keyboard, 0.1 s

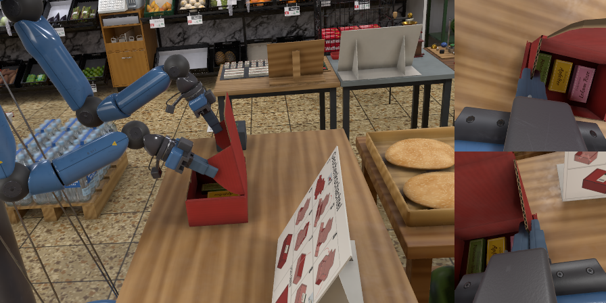R -96 573 1174, 85 53 -4, -4 0 -100, 6. L -83 542 1405, 44 90 1, 1 0 -100, 2. Base. Camera 1538, -4 41 91, 100 10 0

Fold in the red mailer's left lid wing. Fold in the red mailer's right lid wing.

R> a5 f6 l4 x5 L> a7 f6 l4 x2
